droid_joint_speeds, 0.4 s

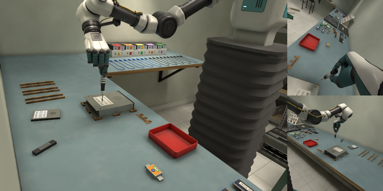R joints 49 17 57 53 -100 -71, 583 -262 998, -2 8 -100, 30 95 7, 4, tips 15 34 124, 16 62 125, 6 44 66, -9 40 59, -20 38 54. Torso joints 456. Base. Camera 978 338 1226, -66 -64 -40, -72 68 9

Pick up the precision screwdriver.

[-0.21, 0.11, 0.25, 0.03, 0.23, 0.35, 1.00, 0.000, 0.000, 0.000, 0.000, 0.000, 0.000, 0.000, 0.000, 0.000, 0.000, 0.000, 0.000, 0.000, 0.000, 0.000, 0.000, 0.000, 0.000, 0.000]
